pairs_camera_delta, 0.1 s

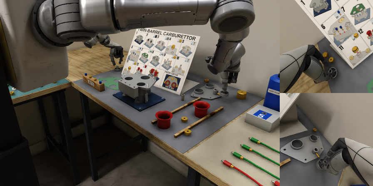R 389 -19 1079, 2 89 45, 47 -40 78, 0, tips 16 37 134, 18 61 135, 7 47 73, -11 44 64. L -140 -190 1461, 2 89 45, -76 30 -58, 13, tips 15 -30 135, 17 -71 135, 7 -47 80, -11 -43 71. Base. Camera 537, -2 -89 -45

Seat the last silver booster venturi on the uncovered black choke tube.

R: position x=-51 y=-25 z=-4 rotation rx=-0.1 ry=-6.7 rz=-3.2 grip=-1 thumb thumb_x=+3 thumb_y=+29 thumb_z=-12 index index_x=+4 index_y=-30 index_z=-15 middle middle_x=+0 middle_y=+0 middle_z=-3 ring ring_x=+0 ring_y=+1 ring_z=-3 | L: position x=+0 y=+0 z=+0 grip=+1 thumb thumb_x=+0 thumb_y=+0 thumb_z=+0 index index_x=+0 index_y=+0 index_z=+0 middle middle_x=+0 middle_y=+0 middle_z=+0 ring ring_x=+0 ring_y=+0 ring_z=+0
